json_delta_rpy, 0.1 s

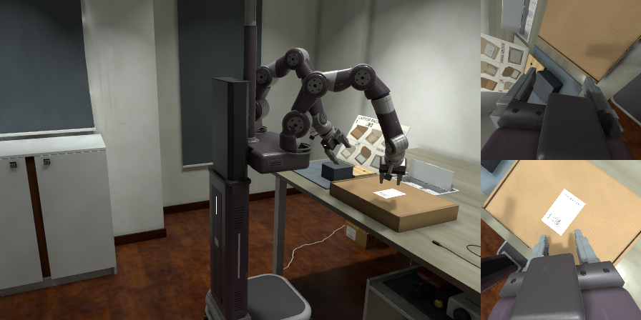R 431 -318 151, 38 44 -81, 75 -66 0, 53. L 391 -49 199, 65 0 -76, -73 -27 -62, 94. Base. Camera -715 -1475 662, 37 89 -27, 92 -39 1

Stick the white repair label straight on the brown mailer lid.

{"right": {"position": {"x": -7.5, "y": -19.0, "z": 8.4}, "rotation": {"roll": 0.4, "pitch": 0.2, "yaw": -2.1}, "grip": 0.79}}
